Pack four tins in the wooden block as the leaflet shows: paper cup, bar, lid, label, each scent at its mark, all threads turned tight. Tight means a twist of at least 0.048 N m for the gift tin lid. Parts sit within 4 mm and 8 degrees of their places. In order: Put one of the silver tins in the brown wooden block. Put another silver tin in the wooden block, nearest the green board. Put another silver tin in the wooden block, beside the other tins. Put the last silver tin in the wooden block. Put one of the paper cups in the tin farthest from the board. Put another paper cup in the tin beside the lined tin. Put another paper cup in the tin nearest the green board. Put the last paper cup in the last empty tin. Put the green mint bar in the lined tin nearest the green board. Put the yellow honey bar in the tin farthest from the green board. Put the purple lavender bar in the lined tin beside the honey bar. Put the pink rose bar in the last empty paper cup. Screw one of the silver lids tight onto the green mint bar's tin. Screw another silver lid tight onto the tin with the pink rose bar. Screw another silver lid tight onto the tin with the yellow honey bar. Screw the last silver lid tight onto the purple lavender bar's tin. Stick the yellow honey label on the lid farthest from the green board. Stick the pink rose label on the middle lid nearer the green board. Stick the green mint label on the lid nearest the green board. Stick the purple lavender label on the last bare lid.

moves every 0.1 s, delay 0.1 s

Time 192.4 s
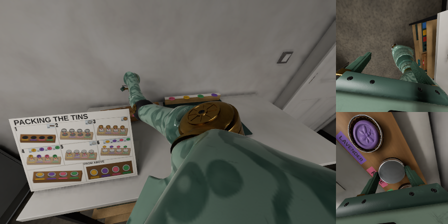C539 R445623411500600502519498598070e472574344 L399558184501600501534499594110e434506121 E430539

R498507496498557499500
R498507496498557500500
R498507497498558500500
R498507497498557500500
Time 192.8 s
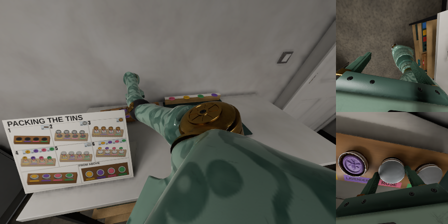C539 R445623411501600502585499553070e469572342 L399558184501600501534499594110e434506121 E430539

R497507497498557500500
R497508497498557500500
R497508497498557500500
R497508497499557500500
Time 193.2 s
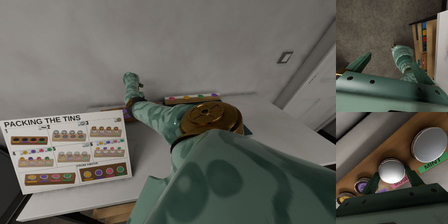C539 R444623411501600501597499475070e467569342 L399558184501600501534499594110e434506121 E430539

R497508498499554500500
R498508498498541501500
R498508497498529501500
R498508497499523500500
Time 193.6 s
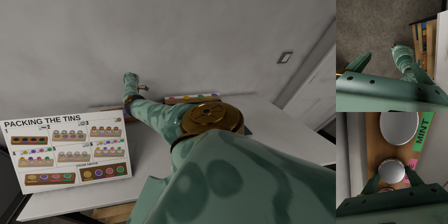C539 R444623411500600501555500417071e466567342 L399558184501600501534499594110e434506121 E430539

R498508497499521499500
R498508497498515500500
R500500500500493500500
R500500500
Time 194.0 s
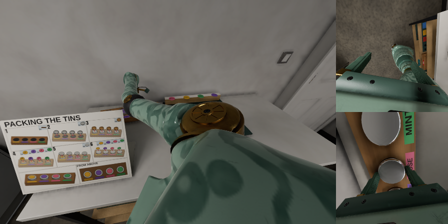C539 R444624411500600501530501405071e466567342 L399558184501600501534499594110e434506121 E430539

hold
hold
hold
R500502500
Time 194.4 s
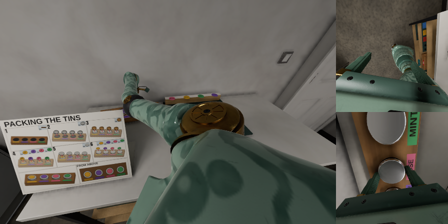C539 R444623411500600501540501408071e466567341 L399558184501600501534499594110e434506121 E430539

R500504500
R500504500500503500500
R500505500499506500500
R500505500499508500500
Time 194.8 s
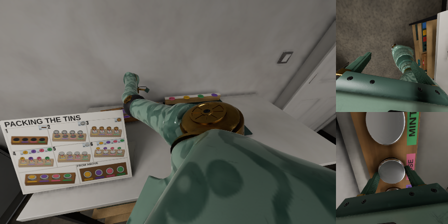C539 R444624411500600501538501407071e466567342 L399558184501600501534499594110e434506121 E430539

R500505500500508500500
R500505500500507500500
R500505500500505500500
R500500501500500500500
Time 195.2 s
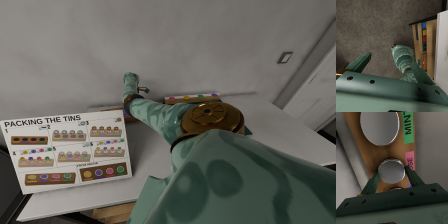C539 R444624411500600501528501404071e466567342 L399558184501600501534499594110e434506121 E430539

R500500501500498500500
hold
hold
hold
R500501500500500500510
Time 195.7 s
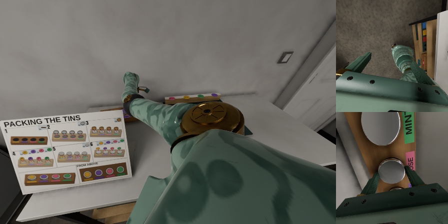C539 R444623411500600501529501404071e466566341 L399558184501600501534499594110e434506121 E430539

hold
hold
hold
R501499499
hold
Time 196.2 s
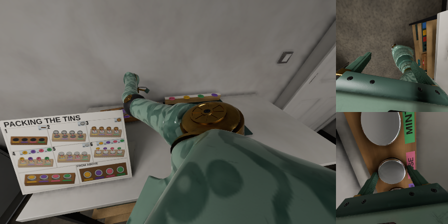C539 R444624411500600501529501404081e466566341 L399558184501600501534499594110e434506121 E430539

hold
hold
hold
Re505506502
Re509511504
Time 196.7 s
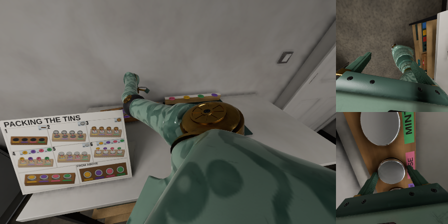C539 R444624411500600501529501404081e466567341 L399558184501600501534499594110e434506121 E430539

R501501500e510513504
Re510511505
R501500500e511510505
R501500500e512508506
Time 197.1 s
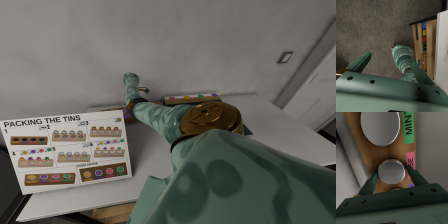C539 R444624411500600502530502404081e469571342 L399558184501600501534499594110e434506121 E430539

R502500500e512509507
Re509507505
hold
hold
